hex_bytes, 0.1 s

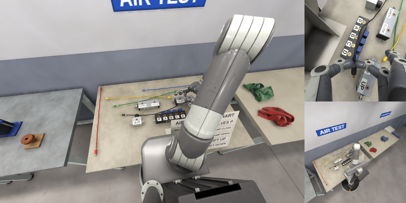R 254 692 442, -41 88 -23, -49 0 87, 0, tips 0 -15 158, 30 95 176, 0 8 160, -30 95 176. Base. Camera 848, 0 84 54, 100 0 0

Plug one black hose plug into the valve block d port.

85A7CC8238368ED7C3FFF800800800800800800800800800800800800800800800
